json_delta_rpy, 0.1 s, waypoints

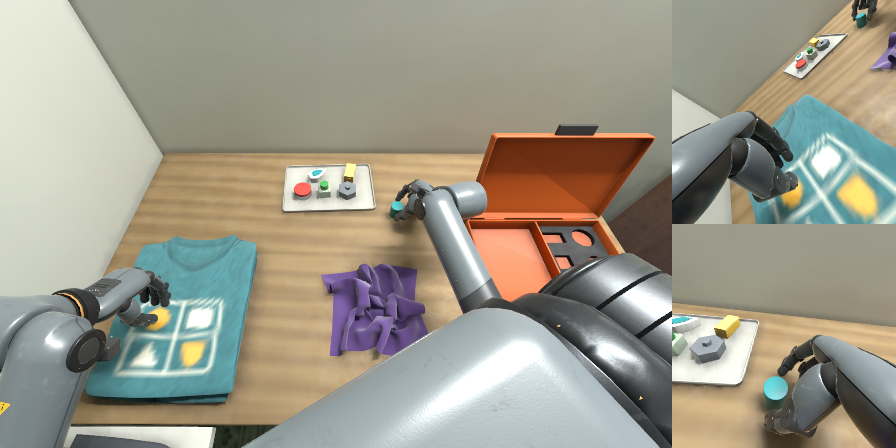R 475 -426 31, 29 39 -88, 72 -69 -7, 30, tips 17 14 124, 26 78 125, 6 43 74, -13 41 66. L 437 165 127, -2 1 -100, -81 58 2, 14, tips 17 -31 124, 25 -62 125, 6 -62 125, -14 -63 121. Base. Camera 114 -34 655, 52 -28 -81, -47 -88 0

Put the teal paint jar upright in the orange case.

{"right": {"position": {"x": 1.6, "y": 1.6, "z": 12.1}, "rotation": {"roll": -14.4, "pitch": 9.4, "yaw": 0.1}, "thumb": {"thumb_x": 0.1, "thumb_y": -0.4, "thumb_z": 0.0}, "index": {"index_x": 0.1, "index_y": 0.1, "index_z": 0.0}, "middle": {"middle_x": 0.0, "middle_y": 0.2, "middle_z": -0.2}, "ring": {"ring_x": -0.2, "ring_y": -0.1, "ring_z": -0.6}}, "left": {"position": {"x": 0.2, "y": 0.1, "z": -0.3}, "rotation": {"roll": 0.4, "pitch": -0.4, "yaw": 0.0}, "thumb": {"thumb_x": 0.1, "thumb_y": 0.3, "thumb_z": 0.1}, "index": {"index_x": 0.0, "index_y": -0.1, "index_z": -0.2}, "middle": {"middle_x": 0.0, "middle_y": 0.7, "middle_z": -0.5}, "ring": {"ring_x": -0.4, "ring_y": 0.0, "ring_z": 0.1}}, "base": {"forward": -0.1, "left": 0.0, "turn_left": 0.0}}
